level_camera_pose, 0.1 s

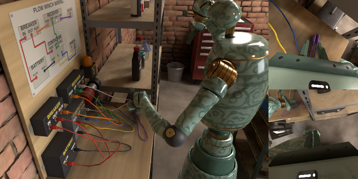R 310 376 1200, -34 94 2, 6 0 100, 6. L -6 754 1060, -18 76 62, 96 0 28, 29. Base. Camera 794, 0 50 87, 100 0 0
R578594550466594502506500600006 L498688515482576562596500528029 B500500500

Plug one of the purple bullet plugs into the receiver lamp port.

R578594550466594502506500600008 L497689513484576563597500525023
